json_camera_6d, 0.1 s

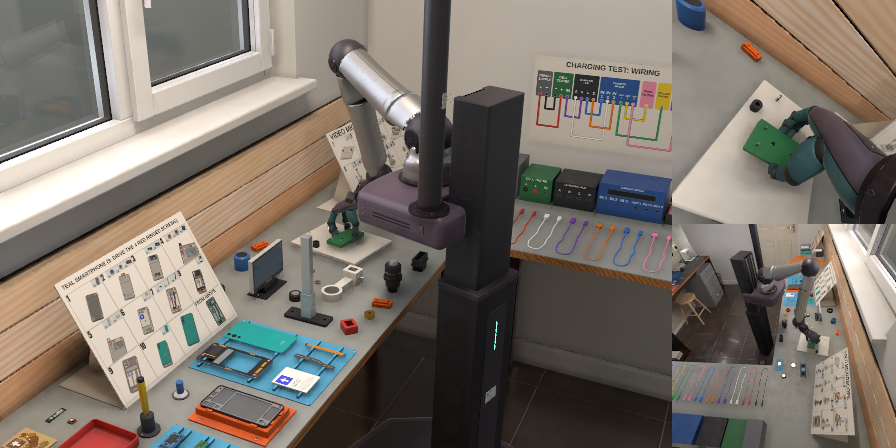R 25 34 2359, 1 91 40, -79 -24 56, 50, tips 16 14 124, 24 79 125, 6 80 125, -10 43 56, -22 41 51. Base. Camera 1053, -1 -91 -42
{"arm": {"position": [0.025, 0.034, 2.359], "rotation": [-0.612, 0.328, -0.720, -0.791, -0.237, 0.564], "gripper": 0.050, "thumb": [0.016, 0.014, 0.124], "index": [0.024, 0.079, 0.125], "middle": [0.006, 0.080, 0.125], "ring": [-0.010, 0.043, 0.056], "little": [-0.022, 0.041, 0.051]}, "base": [0.000, 0.000, 0.000]}

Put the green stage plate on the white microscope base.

{"arm": {"position": [0.025, 0.038, 2.361], "rotation": [-0.608, 0.327, -0.723, -0.794, -0.239, 0.560], "gripper": 0.036, "thumb": [0.016, 0.038, 0.120], "index": [0.023, 0.066, 0.123], "middle": [0.006, 0.069, 0.123], "ring": [-0.010, 0.043, 0.056], "little": [-0.022, 0.041, 0.051]}, "base": [0.000, 0.000, 0.000]}
